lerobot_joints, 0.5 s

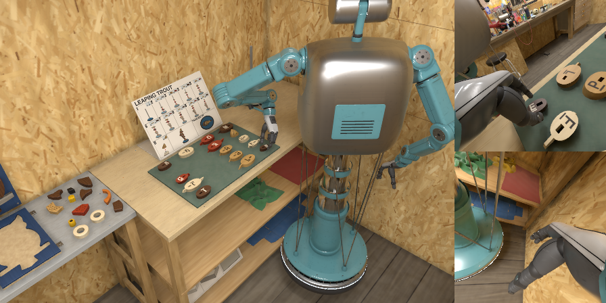R joints -31 28 -18 79 43 -19 -23, 100 -281 638, -28 3 -96, 91 34 -25, 96, tips 15 -12 123, 21 106 124, 4 106 125. L joints -5 65 -39 125 74 -95 -94, 86 330 889, -19 29 -94, 84 54 0, 24, tips 15 -20 125, 15 -74 126, 6 -43 74. Torso joints 422. Base. Camera -1357 380 1950, 79 7 -61, 6 -100 -5
{"right_j1.pos": -30.6, "right_j2.pos": 27.6, "right_j3.pos": -17.7, "right_j4.pos": 79.2, "right_j5.pos": 43.2, "right_j6.pos": -18.8, "right_j7.pos": -23.4, "right_grip.pos": 100, "right_thumb_x.pos": 15.1, "right_thumb_y.pos": -12.0, "right_thumb_z.pos": 123.1, "right_index_x.pos": 21.2, "right_index_y.pos": 105.6, "right_index_z.pos": 124.2, "right_middle_x.pos": 4.1, "right_middle_y.pos": 106.2, "right_middle_z.pos": 125.3, "left_j1.pos": -4.8, "left_j2.pos": 64.9, "left_j3.pos": -39.4, "left_j4.pos": 124.5, "left_j5.pos": 74.5, "left_j6.pos": -94.9, "left_j7.pos": -94.1, "left_grip.pos": 25, "left_thumb_x.pos": 15.0, "left_thumb_y.pos": -19.5, "left_thumb_z.pos": 124.5, "left_index_x.pos": 15.2, "left_index_y.pos": -74.4, "left_index_z.pos": 125.7, "left_middle_x.pos": 6.4, "left_middle_y.pos": -43.2, "left_middle_z.pos": 73.7, "t1.pos": 422.1, "forward.pos": 0.0, "left.pos": 0.0, "turn_left.pos": 0.0}

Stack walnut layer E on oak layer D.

{"right_j1.pos": -30.7, "right_j2.pos": 27.5, "right_j3.pos": -17.5, "right_j4.pos": 79.3, "right_j5.pos": 42.9, "right_j6.pos": -18.9, "right_j7.pos": -23.4, "right_grip.pos": 100, "right_thumb_x.pos": 15.0, "right_thumb_y.pos": -11.9, "right_thumb_z.pos": 123.1, "right_index_x.pos": 21.2, "right_index_y.pos": 105.6, "right_index_z.pos": 124.3, "right_middle_x.pos": 4.0, "right_middle_y.pos": 106.2, "right_middle_z.pos": 125.3, "left_j1.pos": -5.8, "left_j2.pos": 64.2, "left_j3.pos": -40.4, "left_j4.pos": 121.3, "left_j5.pos": 72.6, "left_j6.pos": -92.8, "left_j7.pos": -96.7, "left_grip.pos": 25, "left_thumb_x.pos": 15.0, "left_thumb_y.pos": -19.6, "left_thumb_z.pos": 124.8, "left_index_x.pos": 14.5, "left_index_y.pos": -74.5, "left_index_z.pos": 124.9, "left_middle_x.pos": 6.4, "left_middle_y.pos": -43.3, "left_middle_z.pos": 73.9, "t1.pos": 422.1, "forward.pos": 0.0, "left.pos": 0.0, "turn_left.pos": 0.0}
